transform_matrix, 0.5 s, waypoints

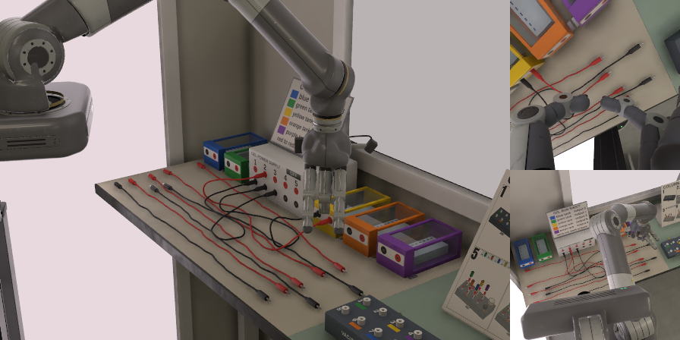R 640 -54 930, 0 3 -100, -26 -97 -3, 15, tips 0 -20 158, 30 125 157, 0 18 160, -30 125 157. Base. Camera 293 -1493 1590, 13 92 -36, 99 -14 -1
matrix: 0.966 -0.259 0.004 0.640 -0.259 -0.965 0.027 -0.054 -0.003 -0.028 -1.000 0.930; gripper: 0.015; thumb: 0.000 -0.020 0.158; index: 0.030 0.125 0.157; middle: 0.000 0.018 0.160; ring: -0.030 0.125 0.157
base: 0.000 0.000 0.000

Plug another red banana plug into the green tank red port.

matrix: 0.536 -0.844 -0.016 0.660 -0.844 -0.536 -0.010 -0.048 0.000 0.019 -1.000 0.874; index: 0.030 0.124 0.157; ring: -0.030 0.124 0.158
